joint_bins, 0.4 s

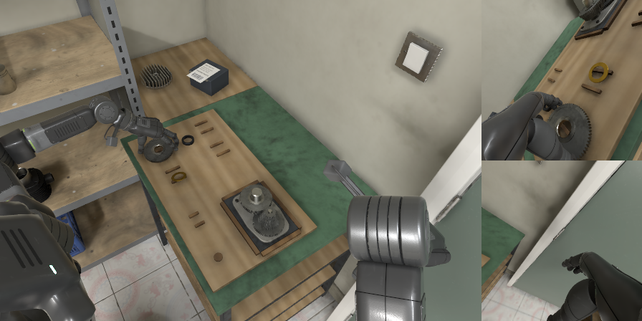R joints 117 24 -65 78 -110 102 -131, 579 -109 347, 0 0 -100, 100 0 0, 96, tips 15 -12 123, 21 106 124, 4 106 125, -13 107 122, -28 104 102. L joints 119 113 -109 101 100 -53 -37, 359 580 33, 11 7 -99, -95 30 -8, 96, tips 15 12 123, 24 -105 124, 7 -106 125, -10 -40 66, -22 -39 60. Torso joints 191. Base. Camera 259 -204 842, 30 58 -76, 89 -45 2

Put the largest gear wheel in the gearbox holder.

128 128 128 128 128 128 128 255 128 128 128 128 128 128 128 128 128 128 128 128 128 128 128 128 128 128 128 128 128 128 238 128 123 129 128 134 129 128 134 128 128 128 128 128 128 128 128 128 128 128
